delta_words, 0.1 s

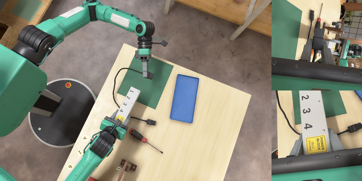R -70 997 107, 34 69 65, 89 -1 -46, 50. L 38 978 302, 2 43 -90, -17 -89 -42, 21. Camera 1120, -1 98 22, 100 1 0

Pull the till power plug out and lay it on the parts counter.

R left 16 down 6 near 4 tipaway 0 close 10 L right 17 down 13 near 14 tipaway 8 tipright 3 close 21
